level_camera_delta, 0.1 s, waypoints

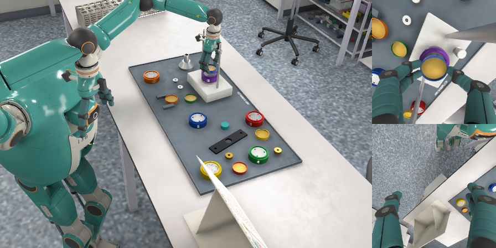R -247 741 895, 0 100 0, 32 0 95, 126, tips 0 -75 146, 12 74 147, -12 74 147. L 119 981 1530, -1 100 -1, 62 1 78, 48, tips 0 34 145, 12 -31 147, -12 -31 147. Base. Camera 1108, 1 65 76, 100 -1 0

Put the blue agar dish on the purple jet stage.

R501500501500499500500 L500513500500501501485t500493499i500505499m500505499 B500500500
